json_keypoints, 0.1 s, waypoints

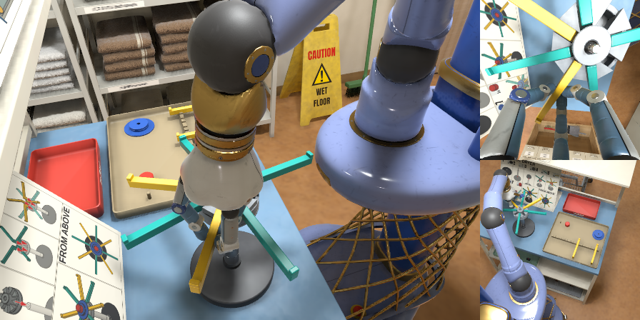R 517 247 203, 11 -4 -99, -85 52 -11, 8, tips 0 -17 147, 8 7 144, -7 7 144. Base. Camera 574 536 585, -23 -72 -66, -95 32 -2
{"arm": {"points": [503.8, 251.0, 322.1, 528.9, 239.4, 204.5, 504.8, 254.2, 201.3], "thumb": [0.0, -16.7, 147.3], "index": [7.7, 7.0, 144.3], "middle": [-6.5, 7.0, 144.3]}, "base": [0.0, 0.0, 0.000]}

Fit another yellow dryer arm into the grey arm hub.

{"arm": {"points": [503.6, 250.8, 321.8, 531.4, 237.6, 204.5, 502.2, 255.5, 200.7], "thumb": [0.0, -20.0, 147.3], "index": [10.7, 8.6, 144.5], "middle": [-9.6, 9.0, 144.6]}, "base": [-0.1, 0.1, 0.001]}
